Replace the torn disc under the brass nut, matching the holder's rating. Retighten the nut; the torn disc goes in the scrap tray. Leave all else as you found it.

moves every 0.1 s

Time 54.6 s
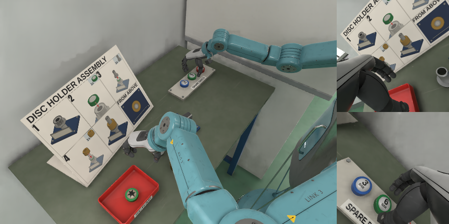C548 R529677473500600500418500557052t515513624i521581626m504580625e620637444 L483655347500600500594500466059t515490624i522416625m504416625e529593270

R500515500t500506500i500496500m500498500
R501512500t500501500i500498500m500499500
R500508500t500504500i500497500m500498500
R500504500t500498500i500501500
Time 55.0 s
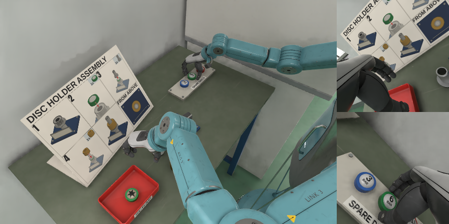C548 R529682474500600500418500557048t515516624i521579625m504579625e620638443 L483655347500600500594500466059t515490624i522416625m504416625e529593270

Ri500501500
Rt500498500
hold
Rt500503500i500497500m500497500
Rt500509500i500492500m500491500
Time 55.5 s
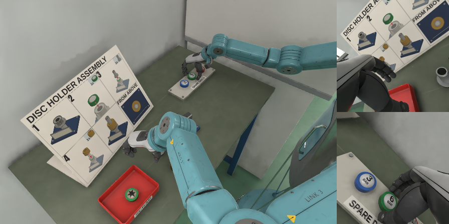C548 R529682473500600500418500557047t515516625i521578625m504577625e620638443 L483655347500600500594500466059t515490624i522416625m504416625e529593270

Rt500501500i500498500m500499500
Rt500506499i500496499m500498499
Rt501513498i500492499m500496499
Rt501521495i500487497m500492498
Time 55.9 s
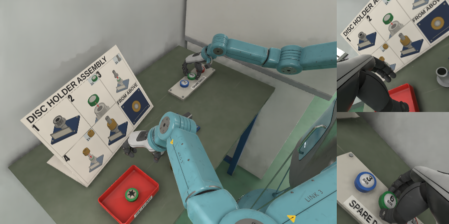C548 R529682473500600500418500557037t515522624i521573625m504573625e620638443 L483655347500600500594500466059t515490624i522416625m504416625e529593270

hold
Rt501519495i499487497m500493498
Rt502518496
hold
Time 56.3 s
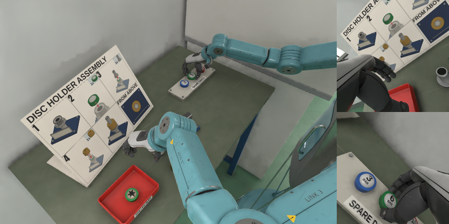C548 R529682473500600500418500557035t515522624i521573625m504572625e620638443 L483655347500600500594500466059t515490624i522416625m504416625e529593270

R500499500
R500492500
R500482499
R500467497
